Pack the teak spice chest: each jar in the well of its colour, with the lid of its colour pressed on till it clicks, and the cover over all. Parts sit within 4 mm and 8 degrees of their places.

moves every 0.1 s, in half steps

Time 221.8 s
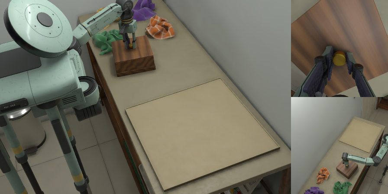C541 R451792698499600500592500460027e386749640

hold
hold
hold
hold
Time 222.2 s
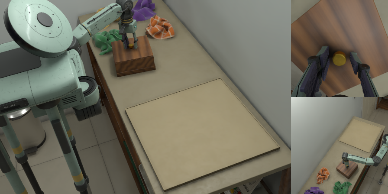C541 R451792698499600500592500461045e386749640

hold
hold
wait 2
R500486500500500500540
R500468500500500500540
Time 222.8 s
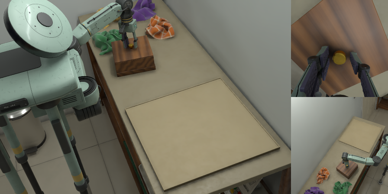C541 R451790698499600500592500461046e386749639

R499444496500500500540
R498426490500500500540e507460491
R492424472500500500540e492458485
R487428451500500500540e475462480
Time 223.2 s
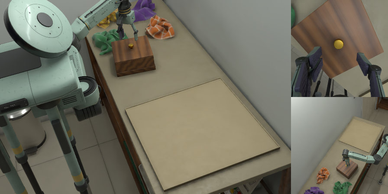C541 R450775694500600500592500461077e386742638

R481444438500500500540
R481462438500500500539
R485478453
R492490470
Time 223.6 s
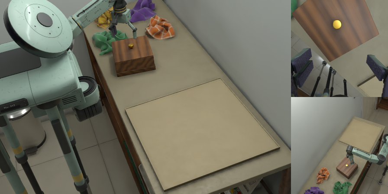C541 R447767682500600501592501461112e378738633

R496498487
R499500496
hold
hold
hold
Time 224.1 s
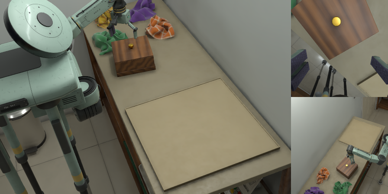C541 R447767681500600500592500460120e377738633

hold
hold
hold
hold
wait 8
